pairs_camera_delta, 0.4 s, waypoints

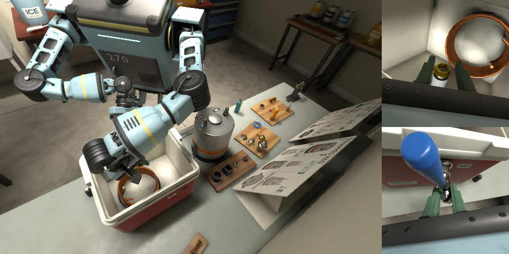R -265 40 772, 5 100 1, -73 5 -68, 21. L -182 145 675, 26 33 91, -76 65 -3, 40. Base. Camera 1542, 6 -65 -76

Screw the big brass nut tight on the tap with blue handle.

R: position x=-2 y=+3 z=+0 rotation rx=+19.5 ry=+21.6 rz=-19.0 grip=-21 | L: position x=+4 y=-2 z=+4 rotation rx=-19.0 ry=-21.4 rz=+19.2 grip=-20 | base forward=+0 left=+0 turn_left=+0.0
